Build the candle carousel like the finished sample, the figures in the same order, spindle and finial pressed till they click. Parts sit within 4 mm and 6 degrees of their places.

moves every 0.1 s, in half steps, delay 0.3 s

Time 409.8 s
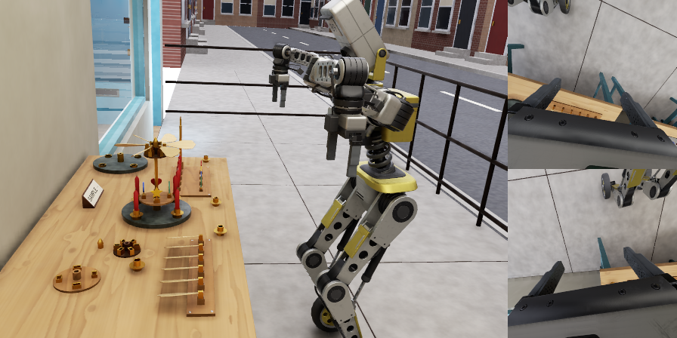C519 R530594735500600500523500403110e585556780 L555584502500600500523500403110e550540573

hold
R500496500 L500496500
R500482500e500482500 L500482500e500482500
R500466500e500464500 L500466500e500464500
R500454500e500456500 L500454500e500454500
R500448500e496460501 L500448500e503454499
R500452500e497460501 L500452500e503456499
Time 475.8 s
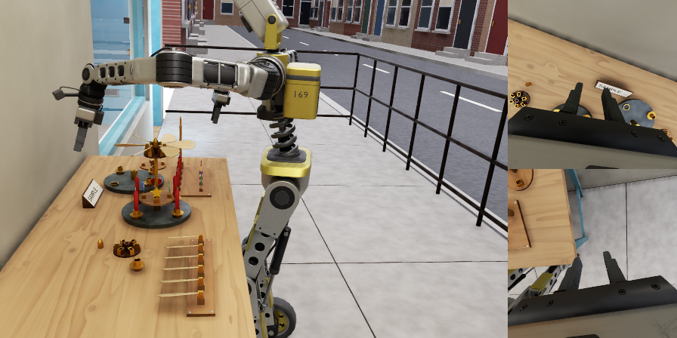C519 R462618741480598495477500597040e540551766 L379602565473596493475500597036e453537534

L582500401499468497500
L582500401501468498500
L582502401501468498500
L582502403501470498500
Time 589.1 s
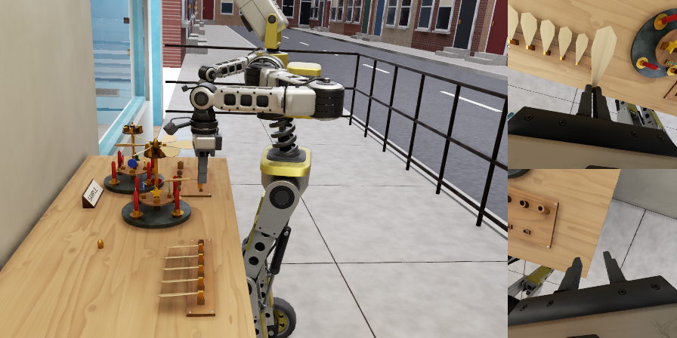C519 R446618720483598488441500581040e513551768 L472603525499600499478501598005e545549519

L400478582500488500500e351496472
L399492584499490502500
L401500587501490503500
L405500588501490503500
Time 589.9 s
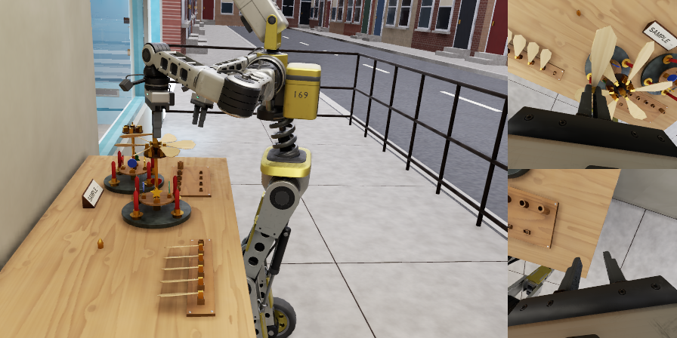C519 R446618720483598488441500581040e513551768 L436586555498600499462500592005e491548511

L436500613501490504500
L444500616499490502500
L447500617499490502500
L450500620501490503500
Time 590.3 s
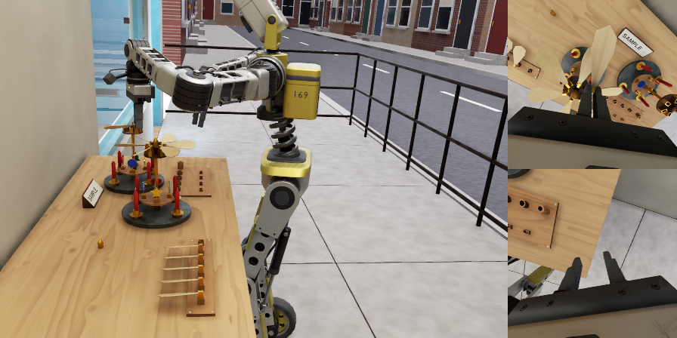C519 R446618720484598488441500581040e513551768 L419586578498600498455500589005e464548524

L454500622501490503500
L455502620499492502500
L457510614499492502500
L461520603499490502500
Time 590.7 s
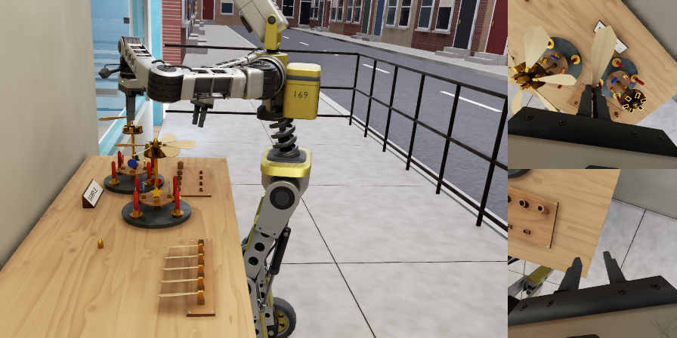C519 R446618720484598488441500581040e513551768 L407586603497600498448500585005e445547544

L475536561
L491546520501498503500
L498532499
hold
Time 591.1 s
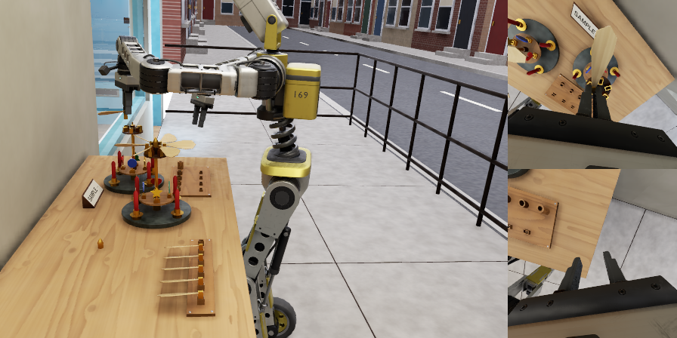C519 R446618720484598488441500581040e513551768 L398588628497600496442501581005e435547568

hold
L501500498
hold
hold
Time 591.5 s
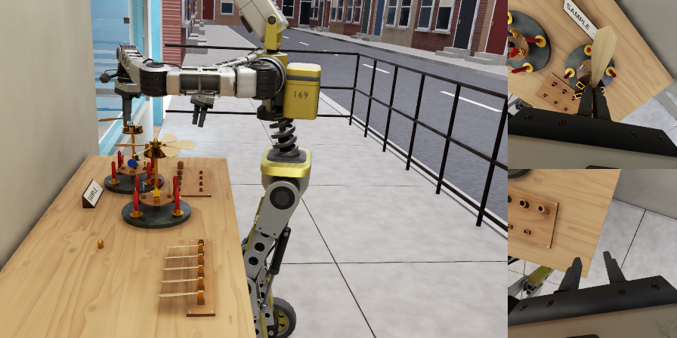C519 R446618719483598488441500581040e513551768 L397594630496600497441500581005e435550570

hold
L500502500
L501504498
L501508498500498500500
L501510498
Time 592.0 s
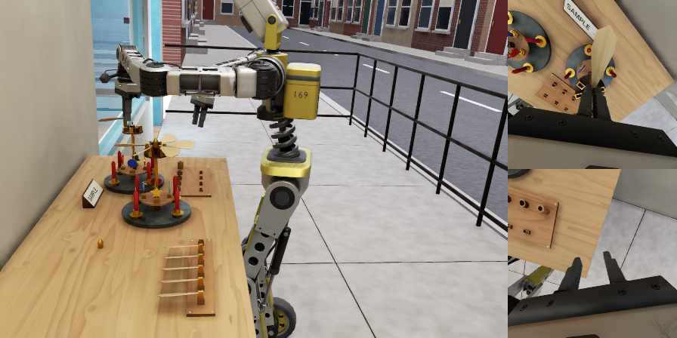C519 R446618720483598488441500581040e513551768 L397594630496600497441500581005e435550570

L500510500
L500510500
L500512500
L500512500
